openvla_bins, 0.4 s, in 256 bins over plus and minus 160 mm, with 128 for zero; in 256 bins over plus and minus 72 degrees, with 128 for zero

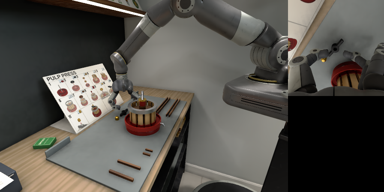R -113 70 902, 2 93 36, 97 -10 20, 40, tips 0 -33 158, 30 123 158, 0 31 160, -30 125 157. Base. Camera 429, -2 -94 -35

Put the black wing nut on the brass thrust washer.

128 140 132 128 128 128 68 128 128 128 128 128 128 128 128 128 128 128 128 128 128 128
